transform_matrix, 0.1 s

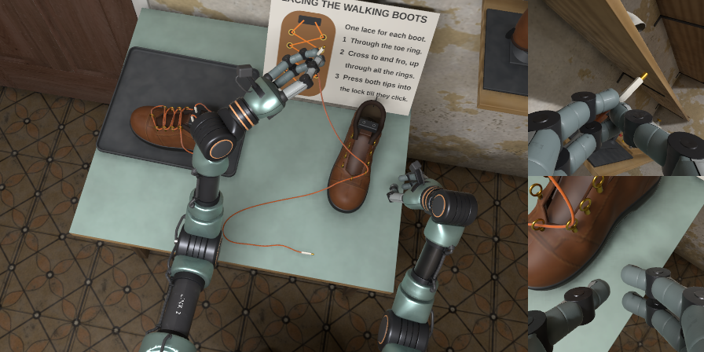R 687 -107 887, 41 38 -83, 73 -68 5, 8, tips 0 -13 145, 12 12 147, -12 12 146. L 699 154 1274, 77 -58 28, -63 -59 51, 0, tips 0 4 146, 12 -6 147, -12 -1 147. Base. Camera 131 58 2144, 34 11 -93, 34 -94 1
right matrix: 0.544 0.731 0.411 0.687 0.628 -0.680 0.378 -0.107 0.556 0.052 -0.829 0.887; gripper: 0.008; thumb: 0.000 -0.013 0.145; index: 0.012 0.012 0.147; middle: -0.012 0.012 0.146
left matrix: 0.126 -0.627 0.769 0.699 0.562 -0.593 -0.576 0.154 0.817 0.505 0.277 1.274; gripper: 0.000; thumb: 0.000 0.004 0.146; index: 0.012 -0.006 0.147; middle: -0.012 -0.001 0.147
base: 0.000 0.000 0.000

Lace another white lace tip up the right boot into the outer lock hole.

right matrix: 0.544 0.731 0.411 0.687 0.628 -0.680 0.379 -0.107 0.557 0.052 -0.829 0.887
left matrix: 0.133 -0.635 0.761 0.698 0.540 -0.598 -0.593 0.203 0.831 0.490 0.263 1.231; thumb: 0.000 -0.002 0.143; index: 0.012 -0.001 0.145; middle: -0.012 0.002 0.145
